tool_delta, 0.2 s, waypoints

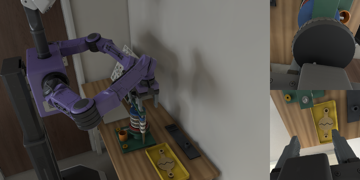R 18 667 934, 0 100 0, 95 0 31, 66. L -50 744 1112, 0 100 0, -95 0 -31, 31. Base. Camera 974, -3 52 85, 100 6 0

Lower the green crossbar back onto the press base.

R500500500 L500501504500501500491
